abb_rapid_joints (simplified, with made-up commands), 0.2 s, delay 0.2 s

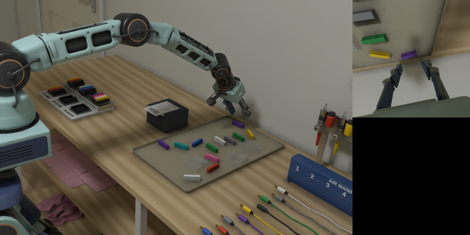R joints 0 76 -11 45 39 28 -41, 863 -13 821, 57 12 -81, -21 98 0, 60. Torso joints 368. Base. Camera -224 -1047 1533, 54 71 -45, 81 -58 6
MoveAbsJ [-0.4,76.1,-11.4,45.4,39.1,28.1,-40.7], v10, fine, tool0;
g_MoveTo 60.2;
Set_torso [368.1];
Set_base [0.0,0.0,0.0];

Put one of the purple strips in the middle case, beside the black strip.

MoveAbsJ [-0.1,78.2,-10.7,44.1,39.1,27.0,-41.2], v50, fine, tool0;
